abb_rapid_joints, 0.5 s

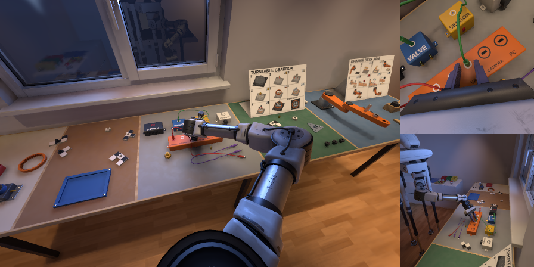R joints 34 93 -108 104 46 -64 88, 854 129 815, 64 -2 -77, -2 -100 0, 30. Torso joints 615. Base. Head 10 44. Camera 251 14 1411, 71 12 -69, 17 -98 0
MoveAbsJ [34.0,92.7,-108.4,103.6,45.6,-63.8,87.6], vmax, fine, tool0;
g_MoveTo 30.5;
Set_torso [615.3];
Set_base [0.0,0.0,0.0];
Set_head [9.9,44.0];

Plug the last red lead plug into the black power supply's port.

MoveAbsJ [37.1,98.8,-105.4,110.3,54.3,-66.4,82.1], vmax, fine, tool0;
g_MoveTo 44.5;
Set_torso [613.7];
Set_head [10.1,44.0];
